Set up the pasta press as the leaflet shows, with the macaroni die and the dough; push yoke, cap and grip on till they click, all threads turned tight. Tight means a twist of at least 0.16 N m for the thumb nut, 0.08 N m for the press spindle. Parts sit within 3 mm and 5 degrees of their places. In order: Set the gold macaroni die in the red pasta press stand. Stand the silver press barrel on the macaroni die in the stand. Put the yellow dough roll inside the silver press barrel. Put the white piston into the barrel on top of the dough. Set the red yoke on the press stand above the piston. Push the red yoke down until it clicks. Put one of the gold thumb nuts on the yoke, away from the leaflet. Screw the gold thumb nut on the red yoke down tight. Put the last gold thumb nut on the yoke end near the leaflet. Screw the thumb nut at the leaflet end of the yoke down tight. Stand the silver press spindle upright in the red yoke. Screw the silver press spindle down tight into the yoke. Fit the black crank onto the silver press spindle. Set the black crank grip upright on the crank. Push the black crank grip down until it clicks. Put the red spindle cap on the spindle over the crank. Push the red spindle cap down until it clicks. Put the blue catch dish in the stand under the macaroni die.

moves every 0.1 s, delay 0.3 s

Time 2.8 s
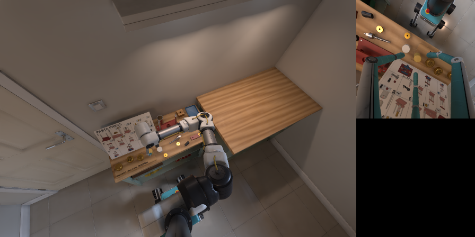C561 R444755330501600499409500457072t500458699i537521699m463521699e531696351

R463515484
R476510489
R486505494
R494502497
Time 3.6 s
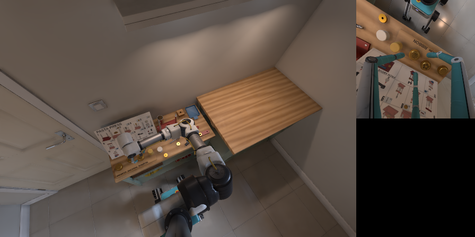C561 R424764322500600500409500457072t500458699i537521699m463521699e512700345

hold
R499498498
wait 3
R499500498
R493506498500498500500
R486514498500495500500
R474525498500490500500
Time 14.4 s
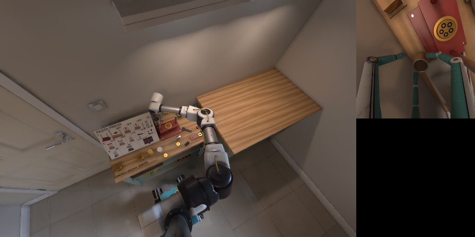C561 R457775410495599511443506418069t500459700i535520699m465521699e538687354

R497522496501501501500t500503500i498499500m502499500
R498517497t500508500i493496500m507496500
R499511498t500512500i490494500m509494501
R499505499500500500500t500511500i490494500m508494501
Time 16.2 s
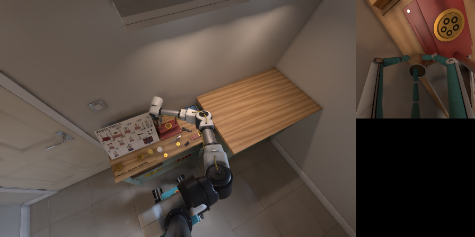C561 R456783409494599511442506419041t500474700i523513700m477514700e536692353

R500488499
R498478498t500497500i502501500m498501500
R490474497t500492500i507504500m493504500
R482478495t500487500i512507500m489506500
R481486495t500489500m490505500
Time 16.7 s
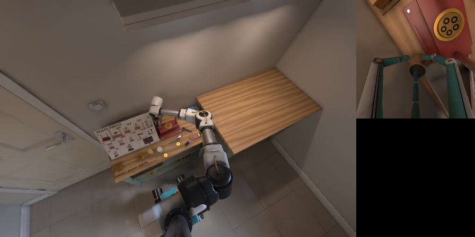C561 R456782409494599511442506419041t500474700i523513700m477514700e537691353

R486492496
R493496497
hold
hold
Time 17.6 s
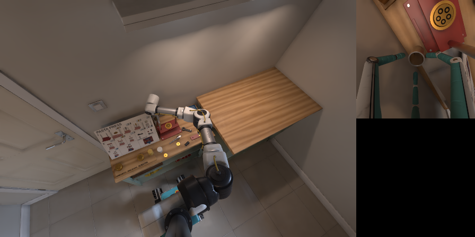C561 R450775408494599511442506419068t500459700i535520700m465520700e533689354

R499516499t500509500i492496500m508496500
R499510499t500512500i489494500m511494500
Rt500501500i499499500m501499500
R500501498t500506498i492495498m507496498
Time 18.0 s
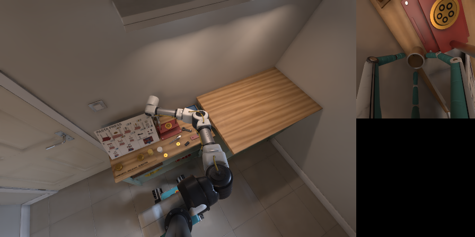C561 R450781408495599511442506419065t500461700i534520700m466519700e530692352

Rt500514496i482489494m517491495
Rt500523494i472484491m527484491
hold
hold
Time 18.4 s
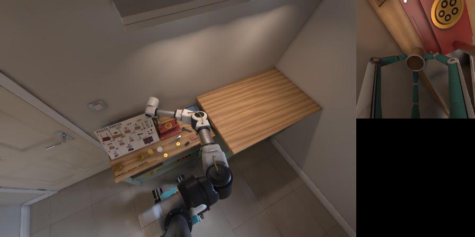C561 R450783408495599511442506419051t500468699i528516699m473516699e530692352

R499488498i475485492m526486492
R500477498
R500458499e509481508
R500442499e511474510
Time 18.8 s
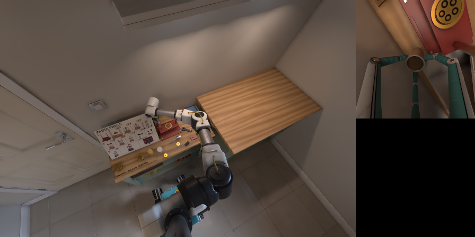C561 R450783408495599511442506419049t500469699i526516699m473515699e530692352

R500429498500501500500e511469511
R503424496500504500500e512468511
R511424490499513500500e518471509
R522429483499525500500e525475507
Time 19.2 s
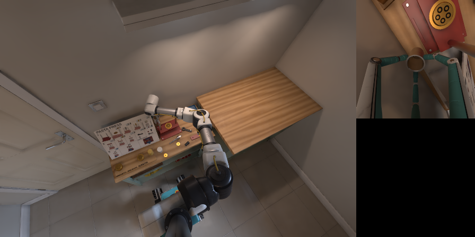C561 R450771407495599511441506419049t500470699i527516699m473516699e534685355

R535441475499539500500e535483503
R546454468499551499500i473485491m526485491e540489500
R553471464499559499500e544498496
R554489463500560499500e544507492
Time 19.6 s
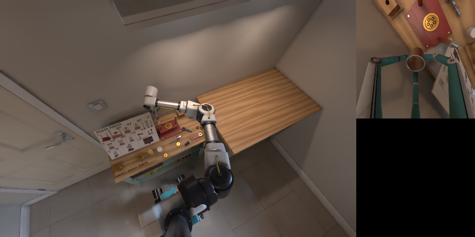C561 R454748404497599511428506430049t500470699i527516699m473516699e542677357

R544516469500549499500e535515490
R530538478501535499500e524521489
R516547487500520499500
R506544493
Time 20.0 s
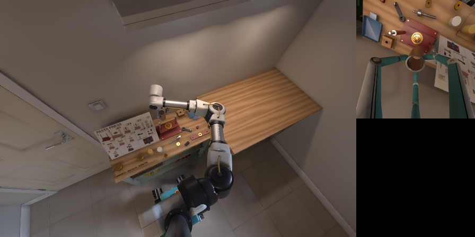C561 R470739394504599511401505485049t500470699i526516699m473515699e555678355

R501530496
R500517497
hold
hold
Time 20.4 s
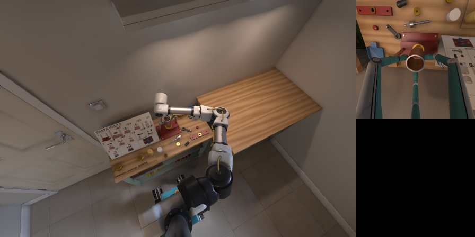C561 R476754390507599510401506509049t500470699i526516699m473515699e558685352

hold
hold
R500505498
R500511498500500501500
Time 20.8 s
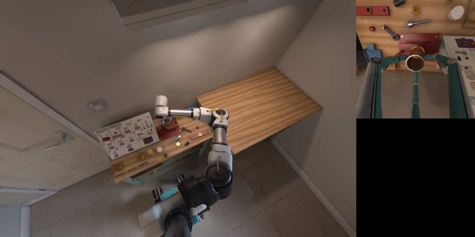C561 R476757390507599510401506509049t500470699i526516699m473515699e558686352

R501514498
R500511499
hold
hold
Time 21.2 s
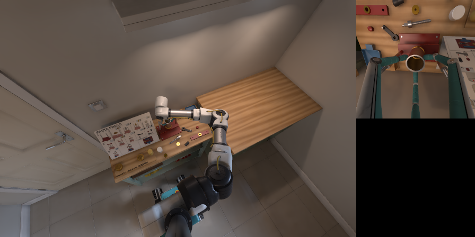C561 R476761389507599509401506509049t500470699i526516699m473515699e558687352

Rt500520495m527486491
hold
hold
R500500498t500510498i487492497m514493497
Rt500499500i500500501m500500501
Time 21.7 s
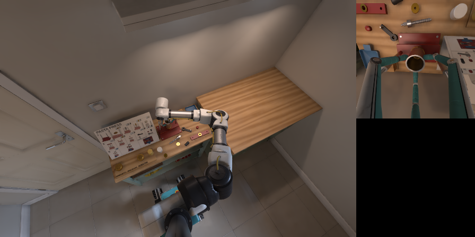C561 R476762390506599510401505509049t500470699i526516699m473515699e558688351

Ri501500500m499500500
Rt500499500i501501500m499501500
Rt500499500i502501499m499501499
Rt500498500i502501500m499501500
Rt500494500i505503500m495503500
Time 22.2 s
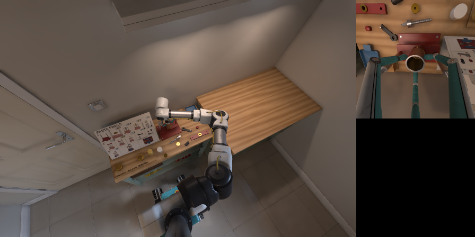C561 R477763390506599510401505509053t500468699i528517700m471516700e558688352

Ri505502500m496503500
Rm497502500
hold
R499493499t500499501
R499483499
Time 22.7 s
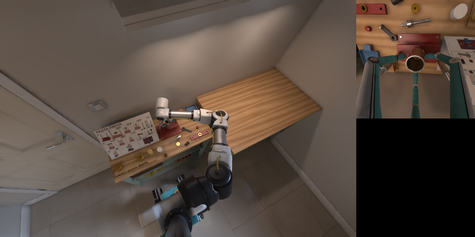C561 R477763390506599510401505509064t500462699i533520699m466519699e558688351

R499470493499499500500t500504500i496498500m504498500
R500459483498498501500t500505500
R499464466498498501500t500505500i496498500m504498500
R500483447498497501500t500503500i496498500m504498500e515497497
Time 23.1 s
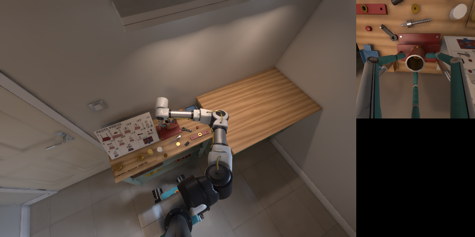C561 R476760390506599510401505509066t500461700i534520699m466520699e558686352

R497506433497497501500t500510498i488493497m513493497e513508494
R492522428497497501500t500501500i500499500m500499500
R483529430497498502500t500498501
R472533434497497502500t500495501i506503502
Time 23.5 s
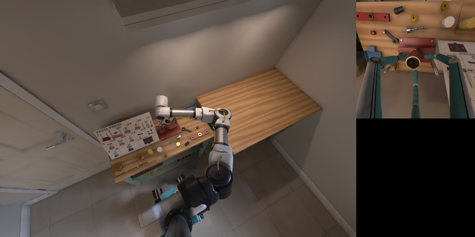C561 R476751378505600508400504506053t500467699i528517699m472517699e562685352

R460534441497497502500
R450535448497497501500
R443535455497498501500m500501500
R440534459497498501500
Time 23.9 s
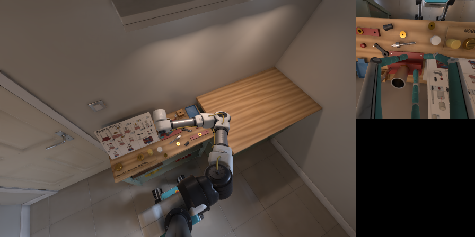C561 R470760357503600505400502503053t500467700i529516699m471516699e557693350

R444531463498498502500
R453526469498498502500e458517491
R465519477
R479511485
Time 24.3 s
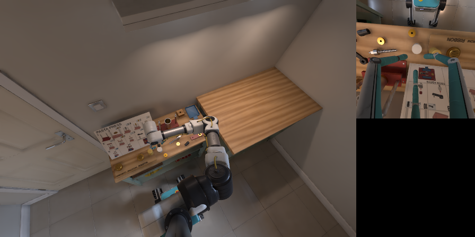C561 R452772342502600502400502500054t500467699i529516700m471517699e540703347

R488505492
hold
R498500498
hold
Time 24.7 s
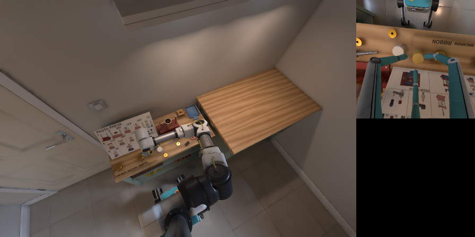C561 R442778336501600500400501499054t500467699i529516700m471517699e532706346

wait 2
R500504498
R500510498
R500515498
R499517499t500503500i497499500m502499500
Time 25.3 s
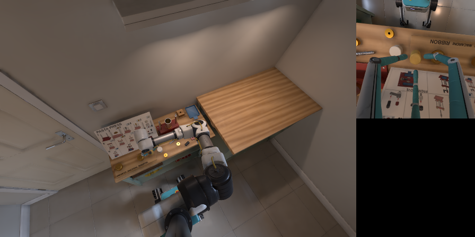C561 R441779335500600500400500499054t500467699i529516700m471517699e532706345

R499513499t500508500i492496500m507496500
R499508499t500512500i489494500m510494500
R500503499t500511500i490494500m510494500
Rt500503499i496498499m504498499
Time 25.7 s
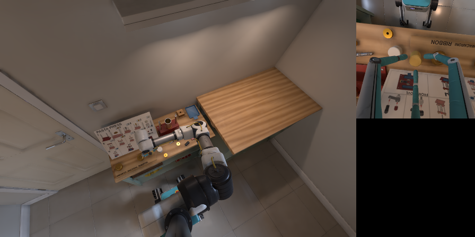C561 R441783335500600500400500499051t500469699i527516700m472516699e532708344

Rt500504498i494497497m506496498
hold
Rm505497498
Ri495497499
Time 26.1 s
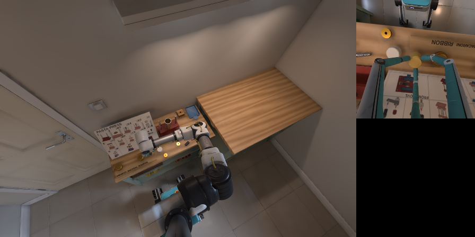C561 R441785335500600500400500499036t500476700i521512700m478513700e531708344

R501494499
R502483500
R509469505
R521455512500501500500
R533447520
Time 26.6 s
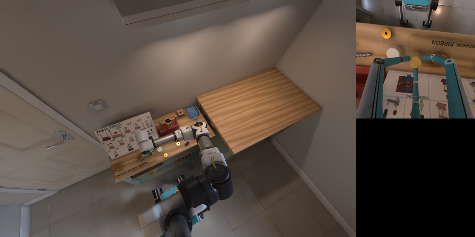C561 R441784335500600500400500499035t500476699i520512699m479513699e532708344

R543442526500502500500
R547441529500502500500
R549441530500503500500
R549442532500503499500e549461510
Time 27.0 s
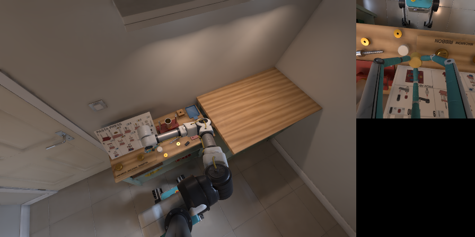C561 R450768341500600500400500500035t500477699i520512699m479512699e542701348

R548444536
R543451544500503499500
R536461556
R526475566500503499500
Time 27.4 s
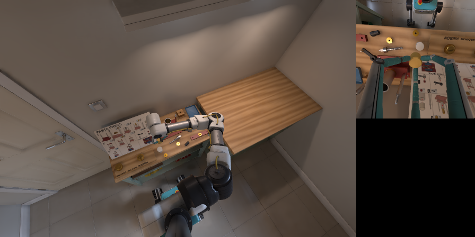C561 R466750351499600500400499503035t500477699i520512699m479512699e557689352

R516488574500503499500
R508498571
R503502562500502500500
R501503545
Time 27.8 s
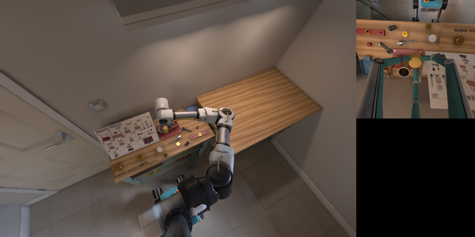C561 R475741371500600500400500506035t500477699i520512699m479512699e564681352

R501502528501501500500
hold
R500499505
hold
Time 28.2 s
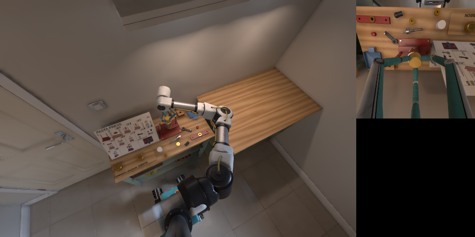C561 R477742388500600499400500508035t500477699i520512699m479512699e561680353

R499498499501500500500
hold
hold
R500506496
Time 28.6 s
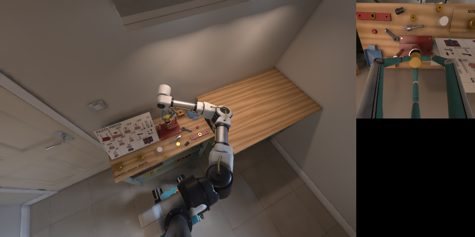C561 R477742390500600500400500508035t500477699i520512699m479512699e560680353

R500513495
R500521495500501500500
R500526497i496496498m504497499
R499528498
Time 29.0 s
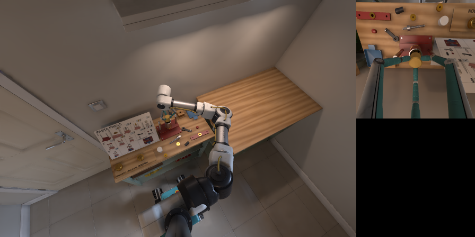C561 R477744389500600500400500508035t500477699i520512699m479512699e561681353

R499527498
R499521498
R500514498
hold
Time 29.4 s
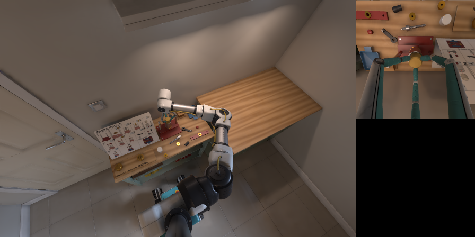C561 R477753389500600500400500509034t500476699i520511699m479512699e561685352

hold
hold
hold
R499499499t500502499i497498499m503498499
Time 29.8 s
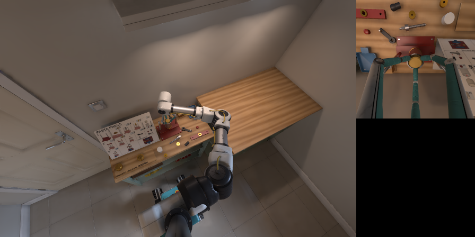C561 R477756389500600500400500509034t500476699i520511699m479512699e561686351

Rt500501500i499499500m501499500
Rt500499500i501500500m499500500
Rt500499500i501501500m499501500
Rt500498500i502501500m498501500
Rt500498500i502502500
Rt500498500i502502500m498501500
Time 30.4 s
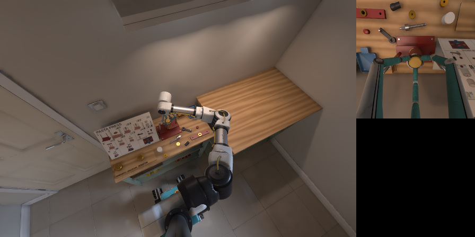C561 R477757389500600500400500509037t500475699i521511699m478512699e561687351

Rt500498500
Ri501501501
Rt500499501m499501501
hold
hold
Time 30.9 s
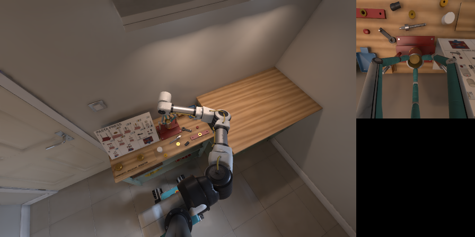C561 R477757389500600500400500509044t500472700i524514700m475514700e560687351

hold
R499494499t500495500i505503500m496502500
R499491501t500489500i510505500m491505500
R499490501t500489500i510506500m490506500
hold
R500496500
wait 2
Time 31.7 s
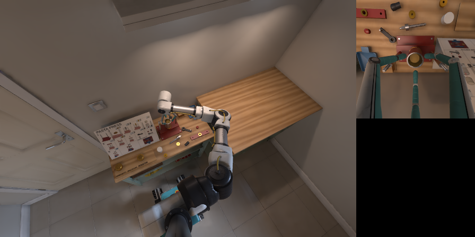C561 R477755390500600500400500509065t500461700i534519700m466519700e560686352

R499500499t500499500
R499510498e501501499
R499522498
R500533498
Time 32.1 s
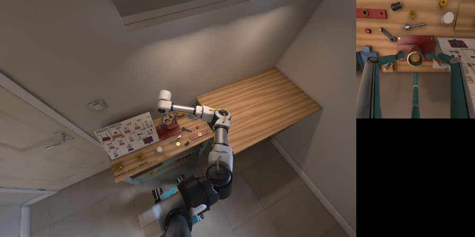C561 R477754390500600500400500509068t500460700i535520700m465520700e560686352

R500538499t500503500i497498500m503498500
R500531499t500509500i492495500m508496500
R500520499t500513500i489494500m511494500
Rt500502499i498499499m502499499
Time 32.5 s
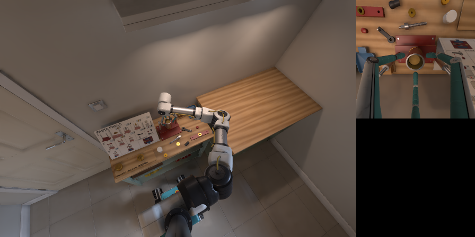C561 R477763390500600500400500509068t500460700i534520700m465520700e560689351

Rt500505498i493496498m507496498
Rt500510497i486492496m514492496
Rt500515497i482489495m519489495
Ri482490495
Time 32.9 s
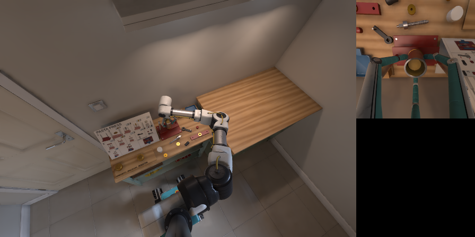C561 R477769390500600500400500509053t500467699i528516699m471517699e559691350

hold
hold
R498499498
R497499499
hold
R496499499
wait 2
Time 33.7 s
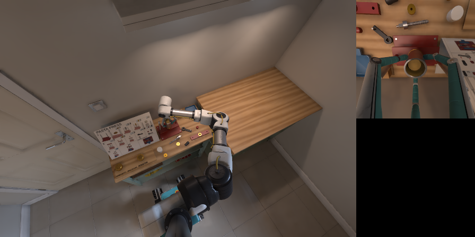C561 R476769390500600500400500509049t500469699i527515699m473515699e559691350

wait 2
R500499498
R501499498
hold
R501499498
hold
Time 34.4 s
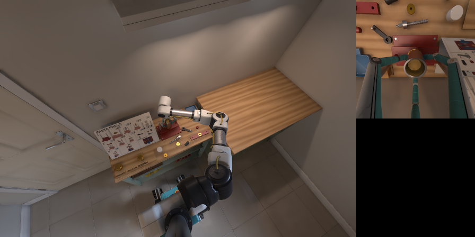C561 R476769390500600500400500509049t500469699i526515699m473515699e558691350

hold
Rt500506499i491495498m509496498
Rt500499500i499500500m500500501
R500499499i501500500m499500500
Rt500498500i501501500m499500500
Rt500498500i502501500m499501500
Rt500497500i502501500m498501500
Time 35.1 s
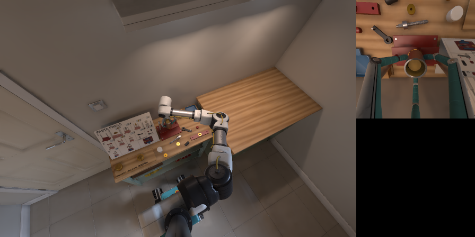C561 R476769390500600500400500509053t500468699i528516699m471516699e559691350

Rt500495500i505503500m495503500
Rt500495500
hold
Rt500498501
R500493499
R500483499
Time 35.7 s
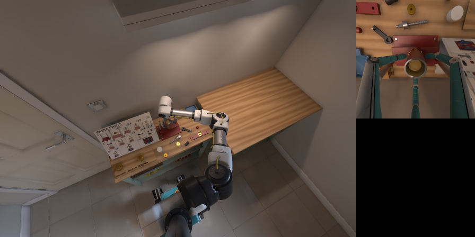C561 R476769390500600500400500509065t500461699i533519699m466519699e559691350

R500467499
R499450498
R499447487t500502500i499499500m502499500
R499458467t500506499i493496499m507496499
